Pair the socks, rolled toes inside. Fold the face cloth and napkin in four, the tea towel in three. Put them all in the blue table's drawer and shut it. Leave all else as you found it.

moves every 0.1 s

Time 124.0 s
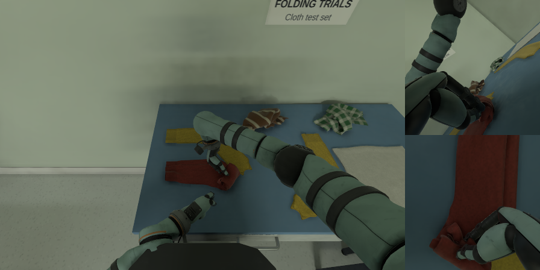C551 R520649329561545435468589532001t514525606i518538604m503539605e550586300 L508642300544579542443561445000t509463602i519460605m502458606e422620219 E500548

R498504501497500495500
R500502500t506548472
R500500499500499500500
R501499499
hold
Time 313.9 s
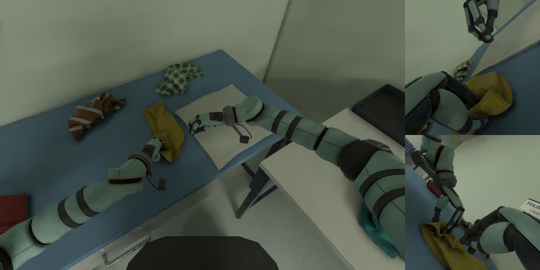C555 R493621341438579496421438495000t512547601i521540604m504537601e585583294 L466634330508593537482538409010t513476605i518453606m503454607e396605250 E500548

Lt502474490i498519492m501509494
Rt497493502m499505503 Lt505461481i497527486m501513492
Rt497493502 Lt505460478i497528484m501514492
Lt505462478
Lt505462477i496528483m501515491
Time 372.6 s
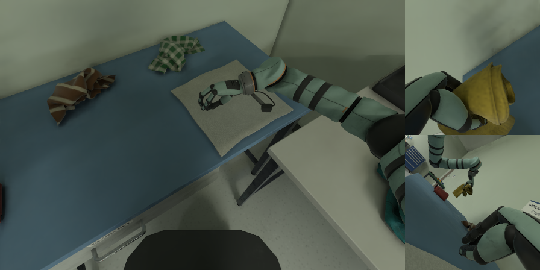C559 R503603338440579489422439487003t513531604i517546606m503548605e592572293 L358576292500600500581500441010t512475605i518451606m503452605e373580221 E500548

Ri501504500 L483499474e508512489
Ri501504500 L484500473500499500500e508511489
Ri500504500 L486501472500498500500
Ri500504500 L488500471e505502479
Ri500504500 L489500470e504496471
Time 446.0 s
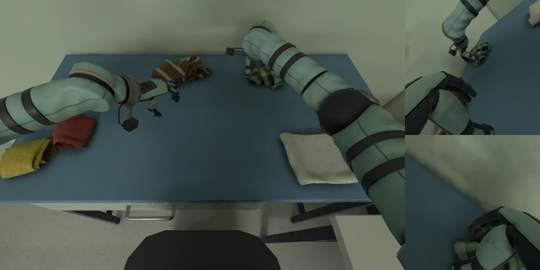C559 R544615393500600500535500594052t513507604i518572605m504571605e568566303 L476596334515598515431521431050t513492604i518429605m503429605e387565279 E500548

R500507498
R500505498
R500502498
R500500498
hold
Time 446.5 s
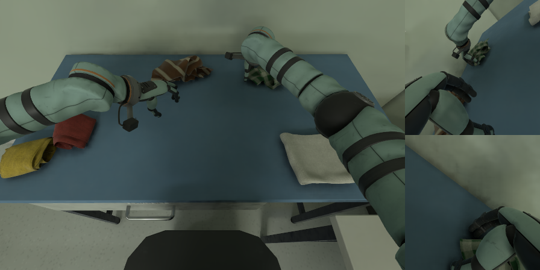C559 R544618393500600500535500594052t513507604i518572605m504571605e566567302 L476596334515598515431521431050t513492604i518429605m503429605e387565279 E500548

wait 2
Rt500506500i500494500m500495500
hold
Ri500494500m500495500
Rt500504500i500495500m500495500
Rt500504500i500495500m500495500
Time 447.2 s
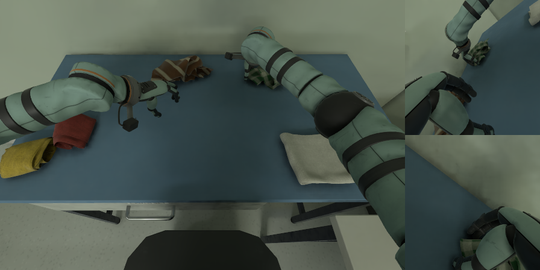C559 R544618393500600500535500594041t513513604i518566605m504566605e566567302 L476596334515598515431521431050t513492604i518429605m503429605e387565279 E500548

Rt500504500i500496500m500495500
Rt500504500i500495500m500495500
Rt500504500i500496500m500495500
Rt500504500i500496500m500495500
Rt500504500i500496500m500495500
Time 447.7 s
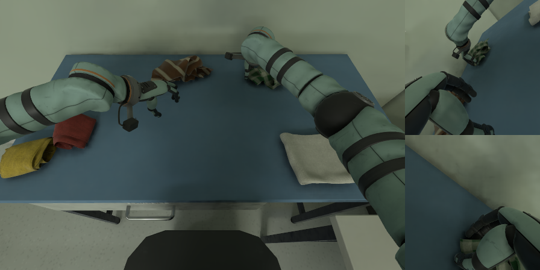C559 R544618393500600500535500594026t513519604i518558605m504558605e566567302 L476596334515598515431521431050t513492604i518429605m503429605e387565279 E500548

Rt499504500i500496500m500495500
Rt499504500i500496500m500495500
Rt500504500i500496500m500495500
Rt500504500i500496500m500495500
Rt500504500i500496500m500495500
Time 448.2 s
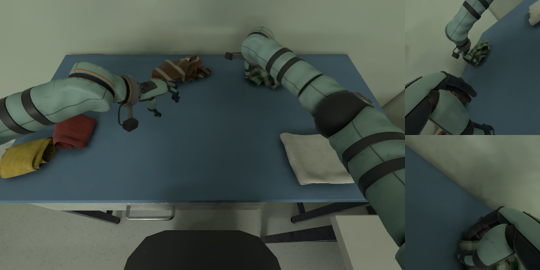C559 R544618393500600500535500594014t513524605i518552605m504550605e566567302 L476596334515598515431521431050t513492604i518429605m503429605e387565279 E500548

Rt500505500i500495500m500495500
Rt500505500i500495500m500494500
Rt500505500i500495500m500494500
Rt500505500i500495500m500494500
Rt500505500i500495500m500494500
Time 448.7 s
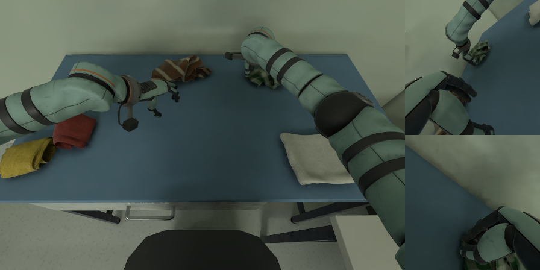C559 R544618393500600500535500594000t513531605i518545606m504542606e566567302 L476596334515598515431521431050t513492604i518429605m503429605e387565279 E500548

Rt500505500i500494499
Rt500507499i500493498m500497499
Rt501510497i499494498m500496498
Rt502523491i498486494m501491495
Rt504534483i497479489m501488492
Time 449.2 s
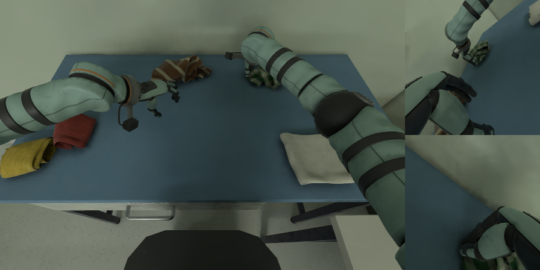C559 R544618393500600500535500594000t512531606i516543606m503540606e566567303 L476596334515598515431521431050t513492604i518429605m503429605e387565279 E500548

Rt505536481i498477488m502487492
hold
hold
hold
hold
hold
R501499498
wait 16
R500496497501500500500
R500492495502499499500
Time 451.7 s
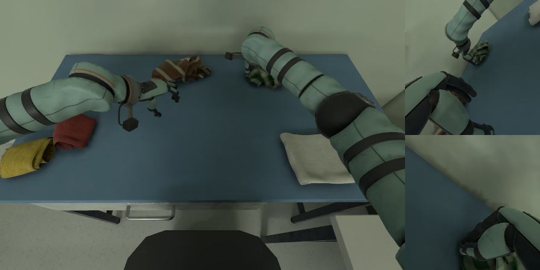C559 R544618393500600501535499594000t514531606i518542606m503539606e567567302 L476596334515598515431521431050t513492604i518429605m503429605e387565279 E500548

R499486493504498499500
R498482492505498499500 L501498499500500501500
R498480491505498499500
R498479491505498498500
R498479492505497498500e513497498
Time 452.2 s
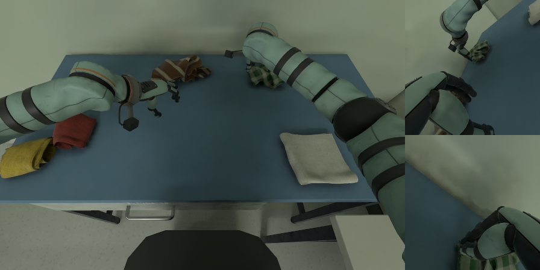C559 R543608389503599511531489595000t514531606i518542606m503539606e576568300 L476596334514598515431521431050t513492604i518429605m503429605e387565279 E500548

R498480492505497499500e513496498
R498480492505498499500
R499481492505498498500
R499485494504498499500
R499490496502499500500
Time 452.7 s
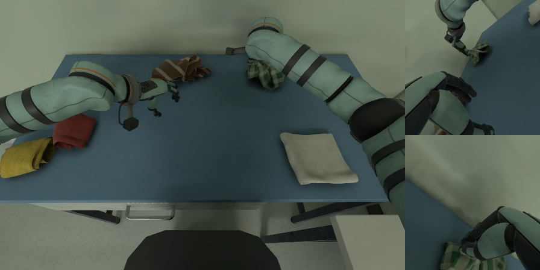C559 R542599386505598519526480594000t514531606i518542605m503539606e583567299 L476596334514598515431521431050t513492604i518429605m503429605e387565279 E500548

R499495497501500500500
hold
hold
hold
hold
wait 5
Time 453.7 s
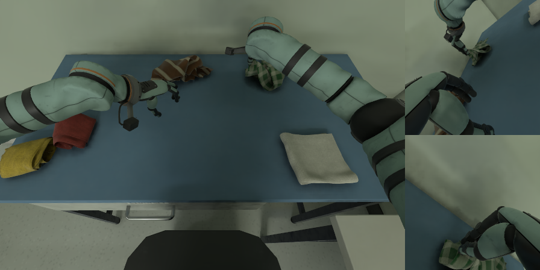C559 R542598386505598520526479594000t514531606i518542606m503539606e583567299 L476596334514598515431521431050t513492604i518429605m503429605e387565279 E500548

R503491497502499499500
R505483495504498499500
R508474493506498499500
R510466491508497498500
R510461489509496498500e520488495
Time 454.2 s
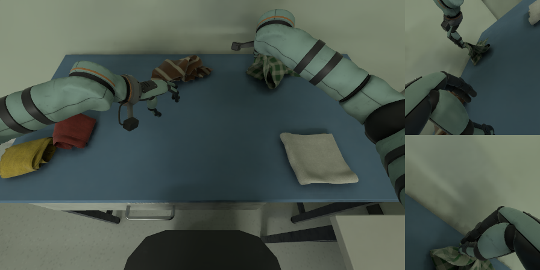C559 R545588384506595529522470593000t514532606i518543606m503539606e590565297 L476596334514598515431521431050t513492604i518429605m503429605e387565279 E500548

R509460488509496498500e520486494
R507459487509496498500
R506458487509496498500
R505459486510496498500
R503459486510496499500
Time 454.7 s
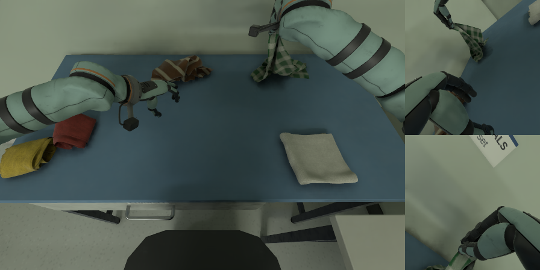C559 R548567379507589545514455588000t515532606i518542606m503539606e600558293 L476596334514598515431521431050t513492604i518429605m503429605e387565280 E500548

R502459486510495499500
R501459485510495499500e512485494
R499459484509495499500e511484495
R496459484509494499500e508486496
R494460484510494500500e506489497
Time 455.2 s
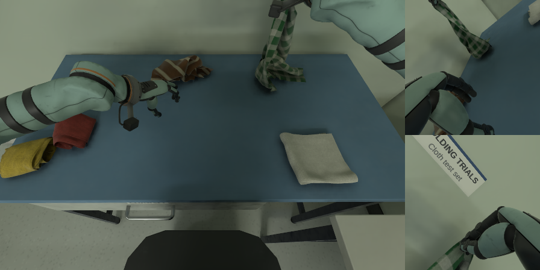C559 R548543370503578563504437578000t515536604i518541605m504533603e606550290 L476596334514598515431521431050t513492604i518429605m503429605e387565280 E500548

R491461483510494500500e504489498
R489462482509494500500e502489499
R488462482509494500500e501489500
R487463482509494501500 L500499498
R486463482509494501500
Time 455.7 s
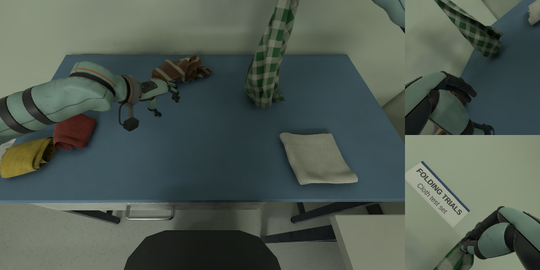C559 R542522362495566575496424565000t514536604i518542605m504533602e608544289 L476596334514598515431521431050t513492604i518429605m503429605e387565280 E500548

R486462483508494501500
R486462483508494501500
R486462483508495501500
R486462484508495501500e492485505
R485463485507495501500e492484505
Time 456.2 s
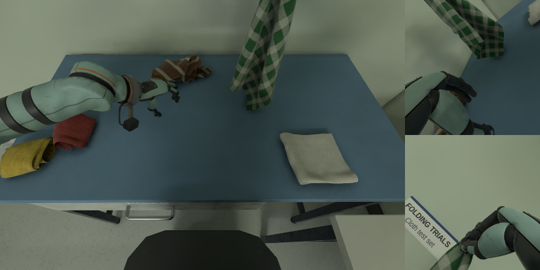C559 R534501353486553583491415553000t514536604i518542605m504533602e604536292 L476596334514598515431521431050t513492604i518429605m503429605e387565280 E500548

R484463485507495501500e490485506
R484464486507495502500
R485467487506496502500
R488474489504497501500
R492482492503498500500
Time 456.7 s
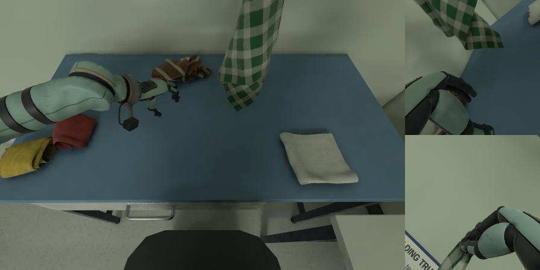C559 R525483347478544587490410543000t514536604i518542605m504532602e598528295 L476596334514598515431521431050t513492604i518429605m503429605e387565280 E500548

R497490496
R500496498501499501500
hold
hold
hold
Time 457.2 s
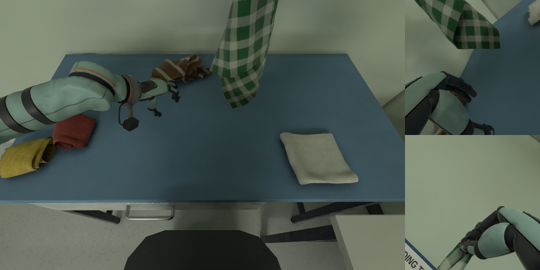C559 R524481346477542587490409541000t514536604i518542605m504532602e597527295 L476596334514598515431521431050t513492604i518429605m503429605e387565279 E500548

hold
hold
hold
hold
hold
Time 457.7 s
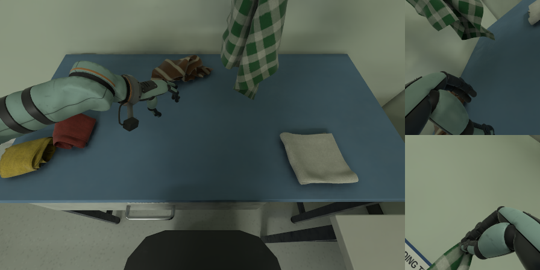C559 R524481346477542587490409541000t514536604i518542605m504532602e597527295 L476596334514598515431521431050t513492604i518429605m503429605e387565279 E500548

hold
hold
hold
hold
hold
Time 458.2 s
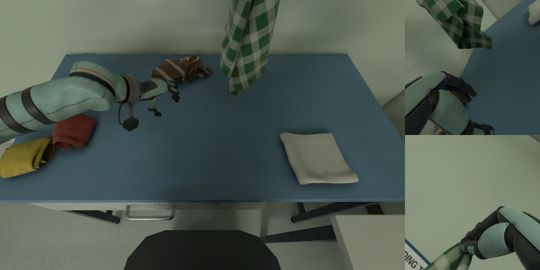C559 R524481346477542587490409541000t514536604i518542605m504532602e597527295 L476596334514598515431521431050t513492604i518429605m503429605e387565279 E500548

hold
hold
hold
hold
hold
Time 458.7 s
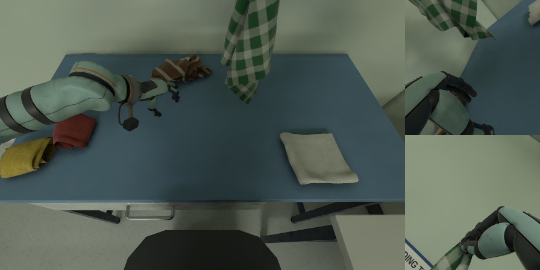C559 R524481346477542587490409541000t514536604i518542605m504532602e597527295 L476596334514598515431521431050t513492604i518429605m503429605e387565279 E500548

hold
hold
hold
hold
hold
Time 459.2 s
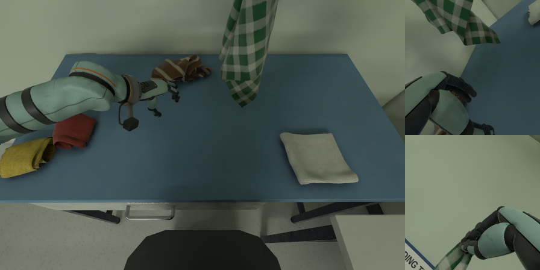C559 R524481346477542587490409541000t514536604i518542605m504532602e597527295 L476596334514598515431521431050t513492604i518429605m503429605e387565279 E500548

hold
hold
hold
hold
hold
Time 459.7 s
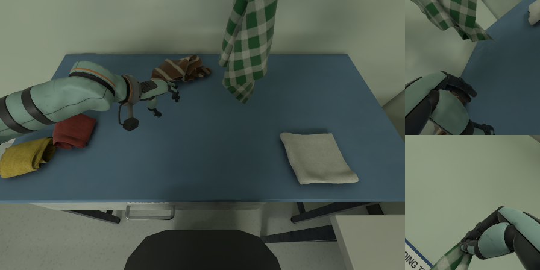C559 R524481346477542587490409541000t514536604i518542605m504532602e597527295 L476596334514598515431521431050t513492604i518429605m503429605e387565279 E500548

hold
hold
hold
hold
hold
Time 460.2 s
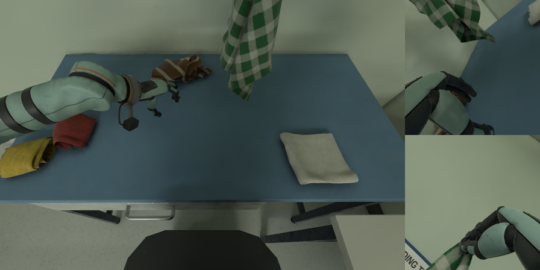C559 R524481346477542587490409541000t514536604i518542605m504532602e597527295 L476596334514598515431521431050t513492604i518429605m503429605e387565279 E500548

hold
hold
hold
hold
hold
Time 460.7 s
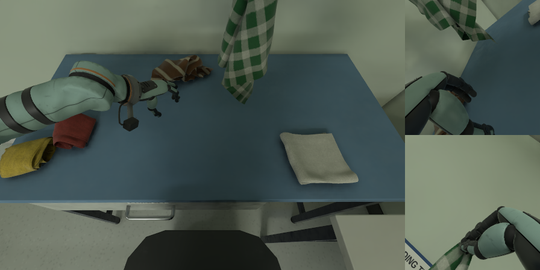C559 R524481346477542587490409541000t514536604i518542605m504532602e597527295 L476596334514598515431521431050t513492604i518429605m503429605e387565279 E500548

hold
hold
hold
hold
hold
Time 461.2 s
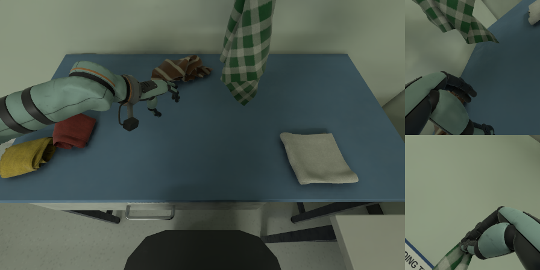C559 R524481346477542587490409541000t514536604i518542605m504532602e597527295 L476596334514598515431521431050t513492604i518429605m503429605e387565279 E500548

hold
hold
hold
hold
hold
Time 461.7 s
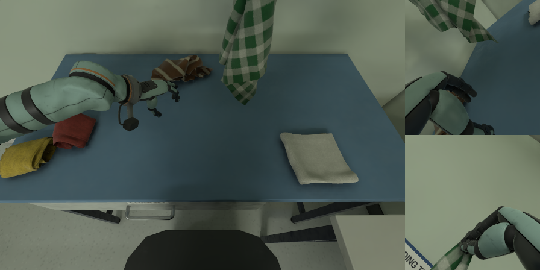C559 R524481346477542587490409541000t514536604i518542605m504532602e597527295 L476596334514598515431521431050t513492604i518429605m503429605e387565279 E500548

hold
hold
hold
hold
hold
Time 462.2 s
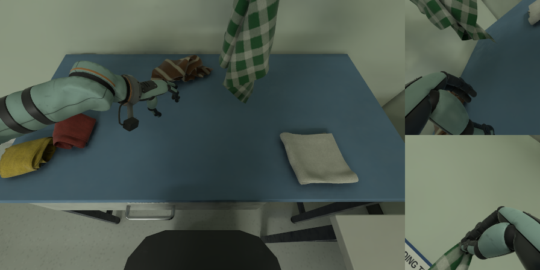C559 R524481346477542587490409541000t514536604i518542605m504532602e597527295 L476596334514598515431521431050t513492604i518429605m503429605e387565279 E500548

hold
hold
L501496501501501499500
L502492503502503497500
L504488506504506495500
